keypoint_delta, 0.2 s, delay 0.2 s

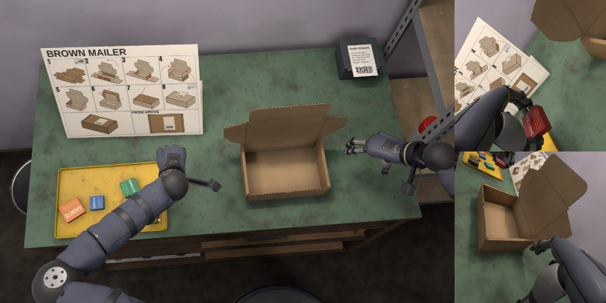R 389 1143 413, -7 100 5, -82 -9 56, 96, tips 15 -12 123, 24 105 124, 7 106 125, -10 40 66, -21 39 60. L -142 1156 393, -21 98 1, -5 0 -100, 40, tips 15 -18 124, 24 -73 125, 6 -73 125, -10 -43 56, -22 -42 51. Base. Camera 1266, 0 93 36, 100 0 0

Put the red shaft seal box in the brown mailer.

R500500500496500503504500498t500501500i500500500m500500500r500500500l500500500 L582500483488500551534500504t501485497i499506499m499507498r500500500l500500500 B500500500
